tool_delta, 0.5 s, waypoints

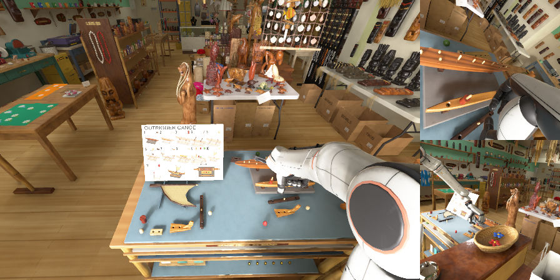R 350 665 475, 9 99 -12, 74 2 67, 6, tips 25 47 155, 25 87 156, 9 62 105, -14 57 93, -31 56 84. Base. Camera 758, 0 62 78, 100 0 0

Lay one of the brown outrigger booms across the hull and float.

R486501540505491535500t500500500i500500500m500500500r500500500l500500500 B500500500
